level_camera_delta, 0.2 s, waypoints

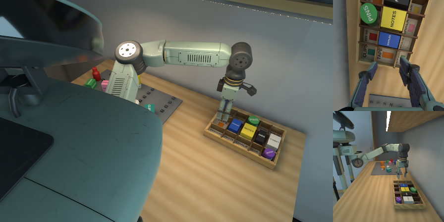R 235 570 560, 0 100 0, -39 0 -92, 57. Base. Camera 677, 0 71 70, 100 0 0

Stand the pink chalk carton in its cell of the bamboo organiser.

R455499521500482500500 B500500500
